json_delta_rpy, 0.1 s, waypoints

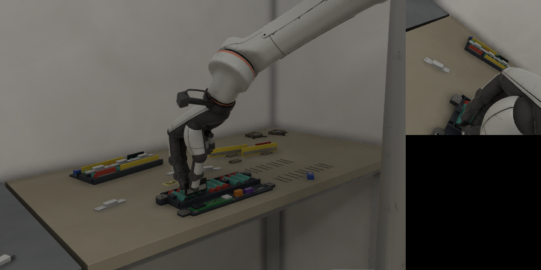R 340 448 861, 0 1 -100, 76 65 1, 2, tips 21 54 177, 34 76 178, 9 78 178, -15 61 80, -31 60 72. Base. Camera -518 355 1149, 98 7 -21, 7 -100 -3

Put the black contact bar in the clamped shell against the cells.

{"arm": {"position": {"x": 0.0, "y": 0.0, "z": -8.0}, "rotation": {"roll": 1.1, "pitch": -3.6, "yaw": -2.7}, "grip": 0.00, "thumb": {"thumb_x": 0.8, "thumb_y": 8.3, "thumb_z": -2.4}, "index": {"index_x": -1.2, "index_y": -3.1, "index_z": -1.1}, "middle": {"middle_x": -0.3, "middle_y": -3.8, "middle_z": -1.3}, "ring": {"ring_x": -0.3, "ring_y": 0.5, "ring_z": -0.4}, "little": {"little_x": 0.6, "little_y": -0.1, "little_z": 0.0}}, "base": {"forward": 0.2, "left": -0.1, "turn_left": 0.0}}
